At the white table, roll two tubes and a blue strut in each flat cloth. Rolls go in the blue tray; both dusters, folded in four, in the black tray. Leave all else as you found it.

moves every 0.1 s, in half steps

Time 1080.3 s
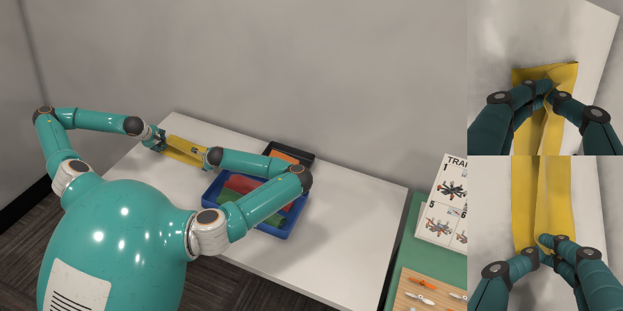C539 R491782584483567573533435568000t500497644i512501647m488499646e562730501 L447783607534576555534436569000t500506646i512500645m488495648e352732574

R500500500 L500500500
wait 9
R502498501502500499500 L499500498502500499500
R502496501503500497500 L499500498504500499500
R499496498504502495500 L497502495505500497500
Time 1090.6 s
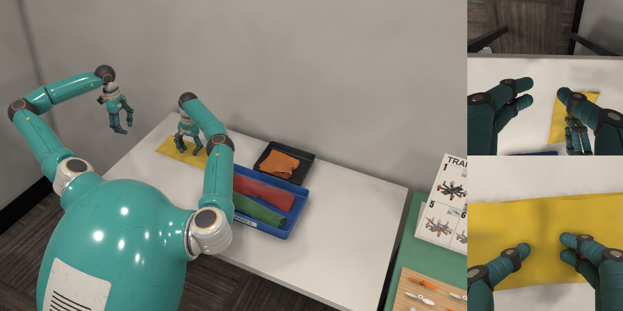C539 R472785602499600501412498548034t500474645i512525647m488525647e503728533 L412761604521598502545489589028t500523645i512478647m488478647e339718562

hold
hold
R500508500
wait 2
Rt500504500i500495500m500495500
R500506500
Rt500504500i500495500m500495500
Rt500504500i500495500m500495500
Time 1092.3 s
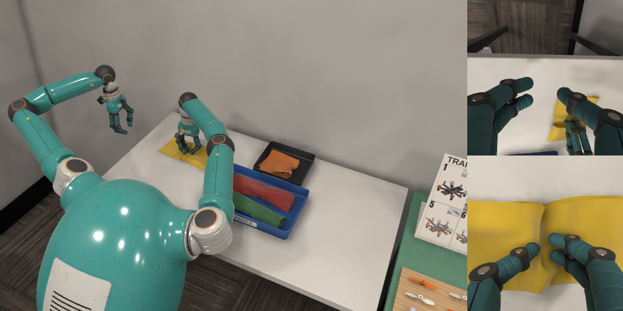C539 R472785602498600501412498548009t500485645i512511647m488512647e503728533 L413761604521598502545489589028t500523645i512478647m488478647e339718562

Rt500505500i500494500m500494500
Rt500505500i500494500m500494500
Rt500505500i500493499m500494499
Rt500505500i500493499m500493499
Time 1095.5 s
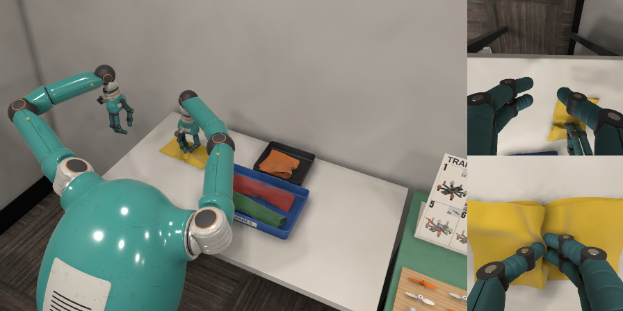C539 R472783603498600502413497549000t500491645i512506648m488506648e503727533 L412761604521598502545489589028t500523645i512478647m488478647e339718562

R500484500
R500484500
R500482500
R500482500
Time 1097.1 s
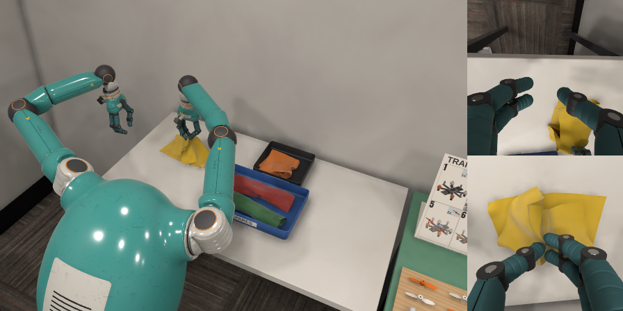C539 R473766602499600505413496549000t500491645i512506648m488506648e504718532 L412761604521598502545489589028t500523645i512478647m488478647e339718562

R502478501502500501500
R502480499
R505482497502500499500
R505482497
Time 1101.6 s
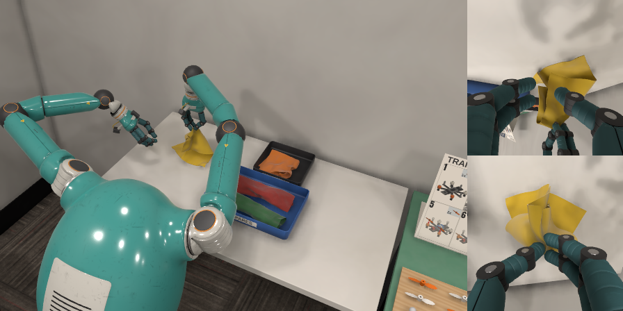C539 R478753600499599510413494549000t500491645i512506648m488506648e511710529 L440765591570571501500498600022t500520646i512481646m488481646e333718556

L527510485501480482500
L527512485501480482500
L527512485501480482500
L527512485501480482500
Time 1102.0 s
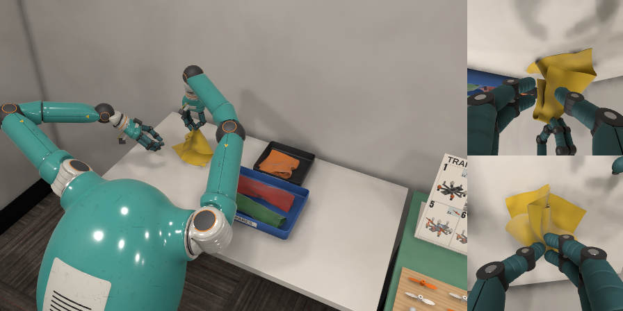C539 R478754600499599510413494549000t500491645i512506648m488506648e511710529 L446767588578561513485498599022t500520646i512481647m488481646e331718554

L527512485501482484500
L527510487502484486500
L524508488503484490500
L526508489503482490500
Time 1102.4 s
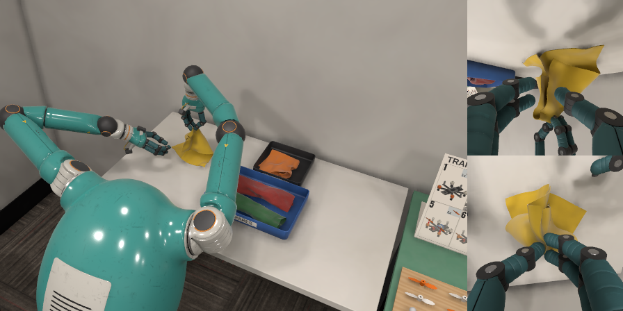C539 R478754600499599510413494549000t500491645i512506648m488506648e511710529 L452769585582553523473499596022t500520646i512481647m488481646e333721557

L527508491503482490500
L527508493502482492500
L524508494504482493500
Re500500500 L532506488504488493500e524574532
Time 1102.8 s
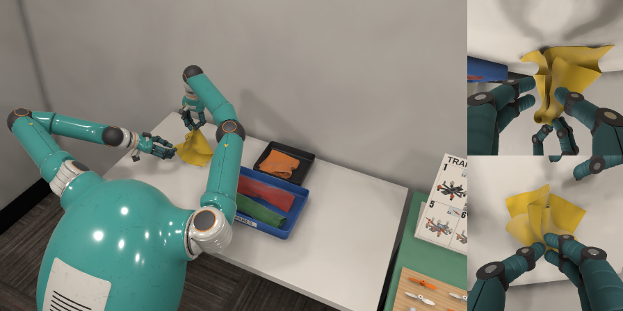C539 R478754600499599510413494549000t500491645i512506648m488506648e511710529 L457771583581547535461499592022t500520646i512481647m488481646e336729562

L533504487504494495500e524618526
L513506498501490496500e513648504
L494504507499490498500e503610488
L492500506501494498500
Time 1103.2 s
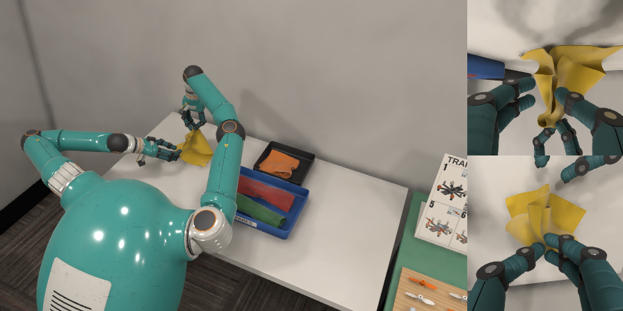C539 R478753601499599510413494549000t500491645i512506648m488506648e511710529 L461772582580545539456500590022t500520646i512481647m488481646e340753564

hold
hold
hold
hold
L504500499
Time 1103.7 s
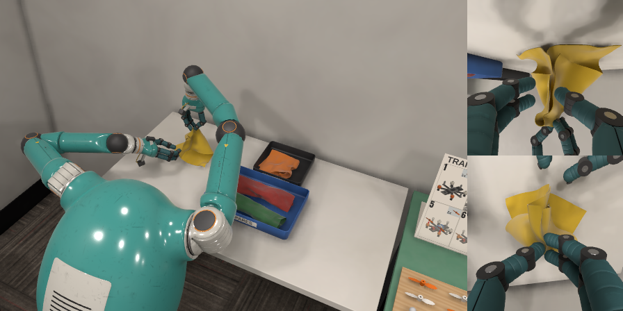C539 R478753600499599510413494549000t500491645i512506648m488506648e511710529 L461772583580544541454500589022t500520646i512481647m488481646e340755564

L511502499
L515502500
L516502501
L518502501
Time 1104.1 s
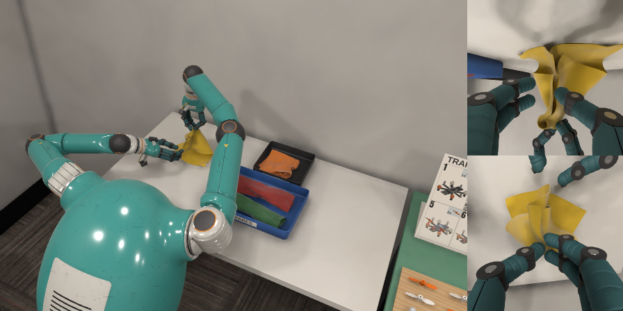C539 R478754600499599510413494549000t500491645i512506648m488506648e511710529 L463772583580544541455500589022t500520646i512481647m488481646e343758566

L518502501
L520502502
L520502504
L519504505
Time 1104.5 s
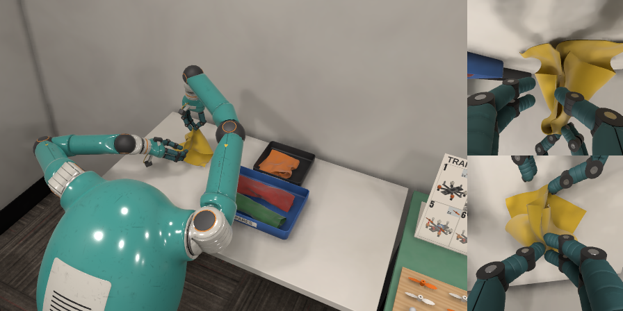C539 R478754600499599510413494549000t500491645i512506648m488506648e511710529 L468772583580544541455500589022t500520646i512481647m488481646e348762568

L519502505
L517502505
L515502506
L513500506
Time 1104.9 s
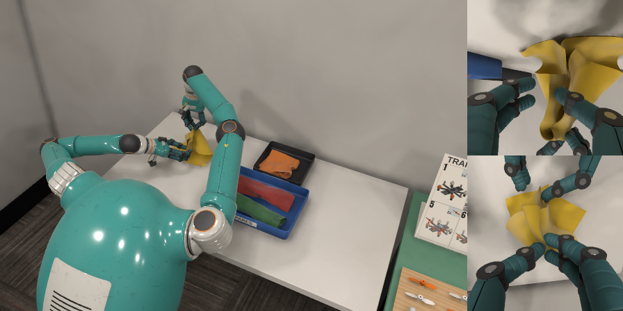C539 R478754600499599510413494549000t500491645i512506648m488506648e511710529 L471773584580544541455499589022t500520646i512481647m488481646e352764570

L512500503e510498507
hold
hold
hold
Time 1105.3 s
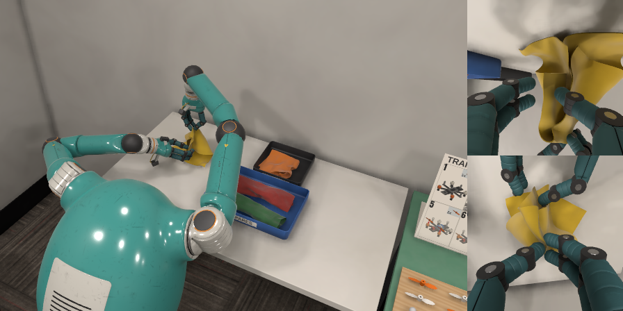C539 R478754600499599510413494549000t500491645i512506648m488506648e511710529 L473773585580544541455499589022t500520646i512481647m488481646e354764571

L500500500
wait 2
L502500501498496499500
L502500501498488499500
L504500501500482500500e535538502
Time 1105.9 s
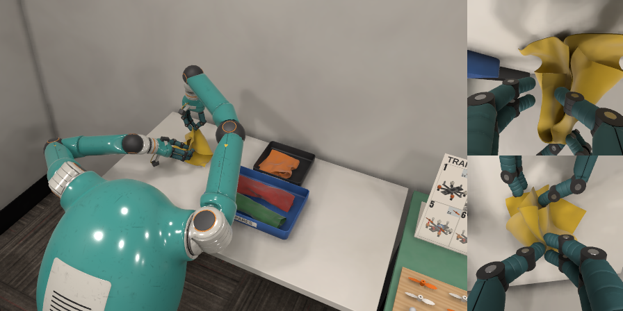C539 R478753600499599510413494549000t500491645i512506648m488506648e511710529 L473773585578544544451500587022t500520646i512481647m488481646e356766571

L504500501500480500500e547554497
L504502499500476500500
L504502501500474500500
L506500502500472500500e557518510
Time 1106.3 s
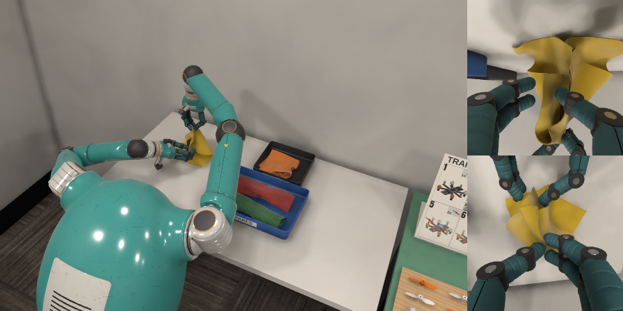C539 R478754600499599510413494549000t500491645i512506648m488506648e511710529 L474773585570544556437500578022t500520646i512481647m488481646e366775571

L509498498500474500500e549470531
L511498497500478500500e537398554
L505498504501478498500e528372554
L500498508500480500500e532410534
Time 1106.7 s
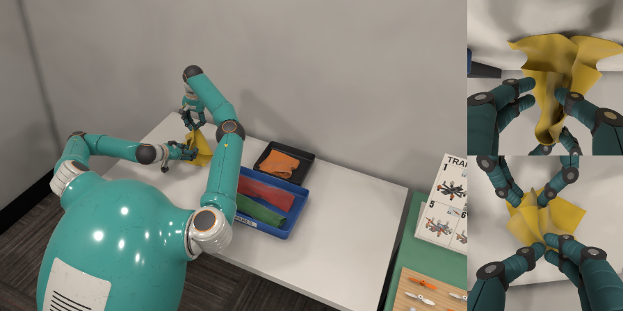C539 R478753600499599510413494549000t500491645i512506648m488506648e511710529 L475773586559543568425500566022t500520646i512481647m488481646e375760580

L500496506498482501500e537468515
L503498503498488501500
L504496501498490501500
L502498501498488501500
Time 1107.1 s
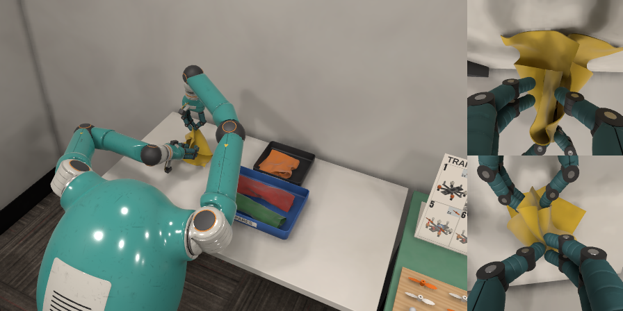C539 R478754600499599510413494549000t500491645i512506648m488506648e511710529 L475772587552545573418500557022t500520646i512481647m488481646e381756582

L502498501
L502500501
hold
hold
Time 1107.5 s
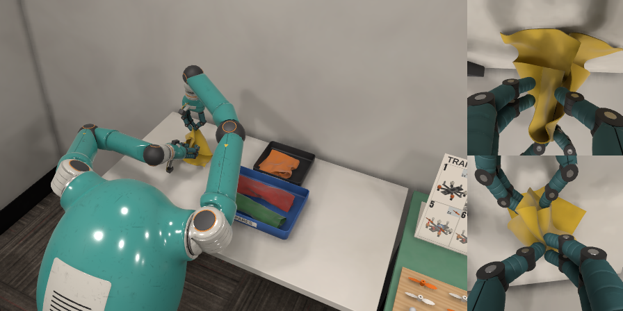C539 R478754600499599510413494549000t500491645i512506648m488506648e511710529 L476772587549545575416501554022t500520646i512481647m488481646e384756582

hold
hold
hold
L498500501t500494500i500506500m500504501
hold
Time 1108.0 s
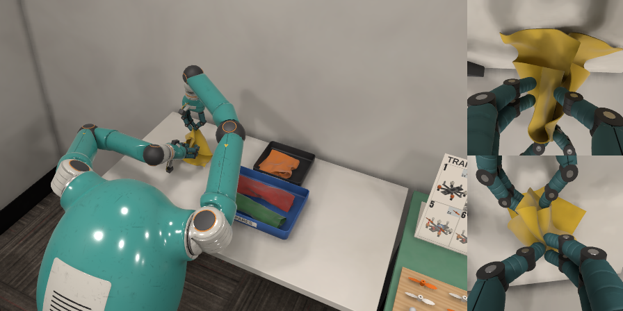C539 R478754600499599510413494549000t500491645i512506648m488506648e511710529 L476772587549545575416501555020t500519646i512482647m488481646e383756582

L497500503t500494500i500506500m500505500
L497502503t500494500i500506500m500506500
L497502503t500494500i500506500m500506500
L498500501t500494500i500506500m500506500
